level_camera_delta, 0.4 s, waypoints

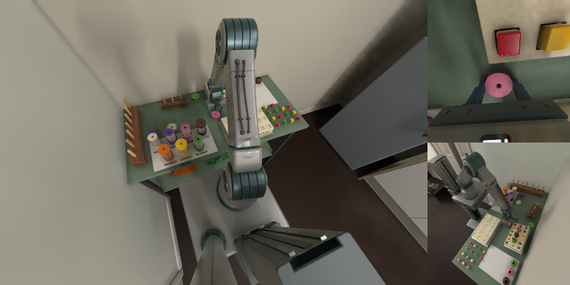R 11 719 602, 0 100 -1, 94 0 33, 57. Base. Camera 733, 0 88 48, 100 0 0

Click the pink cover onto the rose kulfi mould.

R500460500501500500490 B500500500
